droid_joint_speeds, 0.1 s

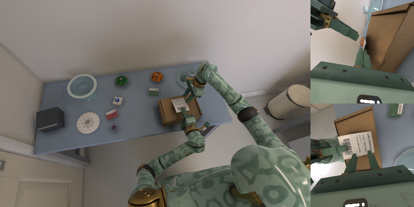R joints 70 12 -44 78 117 -134 8, 551 -49 137, -11 34 -93, 99 4 -10, 32. L joints 31 4 -67 112 -18 -100 4, 491 -17 117, 97 2 -25, -25 0 -97, 0. Torso joints 266. Base. Camera 148 210 945, 44 -9 -89, -18 -98 1

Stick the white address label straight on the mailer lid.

[-0.18, -0.30, 0.09, -0.37, -0.43, 0.11, -0.25, 0.71, -0.07, 0.05, -0.10, -0.11, -0.13, 0.08, 0.16, 1.00, 0.002, 0.000, 0.000, 0.00]
